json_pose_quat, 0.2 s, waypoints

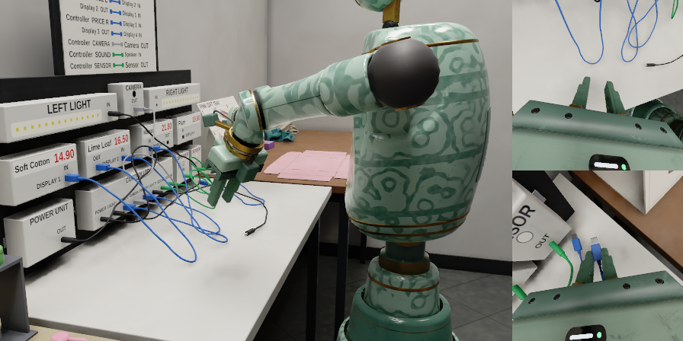R 610 -329 57, 42 -29 -86, -58 -82 -1, 15. L 365 353 158, 44 -25 -86, -49 -87 0, 28. Base. Camera 36 1252 425, 27 -94 -22, -96 -27 0
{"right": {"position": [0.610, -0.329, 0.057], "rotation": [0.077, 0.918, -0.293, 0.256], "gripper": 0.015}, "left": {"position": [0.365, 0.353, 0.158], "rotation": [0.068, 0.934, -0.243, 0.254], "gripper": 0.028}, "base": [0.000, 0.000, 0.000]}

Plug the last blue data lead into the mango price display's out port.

{"right": {"position": [0.609, -0.321, 0.085], "rotation": [0.073, 0.922, -0.281, 0.257], "gripper": 0.000}, "left": {"position": [0.365, 0.354, 0.158]}}
